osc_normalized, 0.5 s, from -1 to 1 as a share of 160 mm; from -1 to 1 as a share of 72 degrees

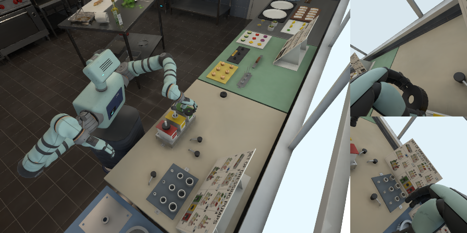R 336 -377 301, 0 0 -100, 100 -1 0, 57, tips 12 5 104, 20 74 105, 5 74 105. L 591 49 172, -1 0 -100, -87 -49 1, 41, tips 13 -12 105, 20 -65 105, 6 -66 105. Base. Camera 797 -658 1019, -25 59 -77, 95 31 -7

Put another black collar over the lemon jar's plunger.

[0.001, 0.001, 0.000, 0.000, 0.000, 0.000, -0.42, 0.000, 0.000, 0.000, 0.000, 0.000, 0.000, 0.000, 0.000, 0.000, -0.245, -0.068, 0.118, -0.002, 0.005, 0.072, 0.34, 0.000, 0.000, 0.000, 0.000, 0.000, 0.000, 0.000, 0.000, 0.000, 0.002, 0.002, 0.000]
